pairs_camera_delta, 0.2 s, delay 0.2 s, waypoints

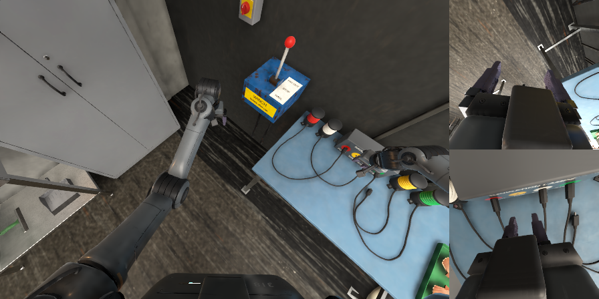R 656 61 741, 24 12 96, 71 65 -26, 32. L -54 -133 730, 0 37 93, 100 1 -1, 94. Base. Camera 811, 0 -37 -93

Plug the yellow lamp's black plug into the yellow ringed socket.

R: position x=+22 y=+44 z=-16 rotation rx=-0.1 ry=-0.1 rz=+0.1 | L: position x=+0 y=+0 z=+0 | base forward=+0 left=+0 turn_left=+0.0
